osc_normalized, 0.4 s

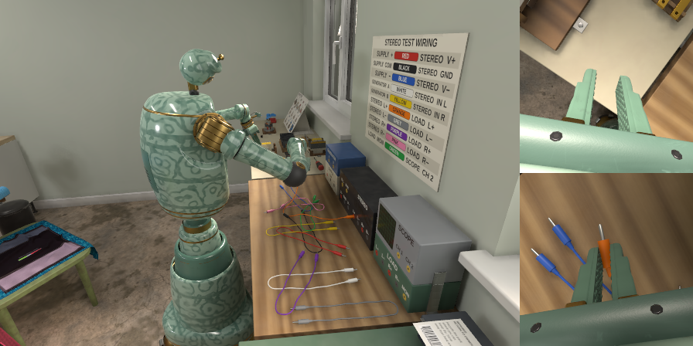R 533 -14 70, 26 31 -91, 77 -64 0, 10. L 465 316 175, 40 2 -91, 1 -100 -2, 23. Base. Camera -194 -1170 707, 37 84 -41, 90 -43 -7

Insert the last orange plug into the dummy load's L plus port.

[-0.143, -0.581, -0.002, 0.002, -0.004, -0.346, 1.00, 0.000, 0.000, 0.000, 0.000, 0.000, 0.000, 0.59, 0.000, 0.000, 0.000]
